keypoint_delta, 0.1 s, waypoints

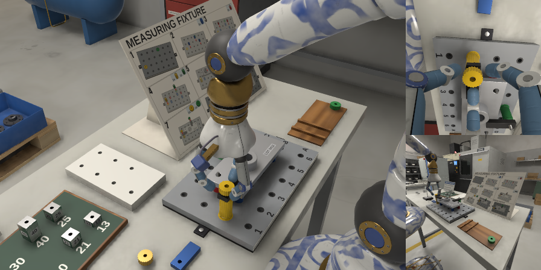R 38 489 509, 0 100 -1, -50 1 87, 37, tips 0 -27 146, 23 14 147, -23 13 147. Base. Camera 593, 0 60 80, 100 1 0

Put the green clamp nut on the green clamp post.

R524471530502501496498501503t500500500i500500500m500500500 B501501500
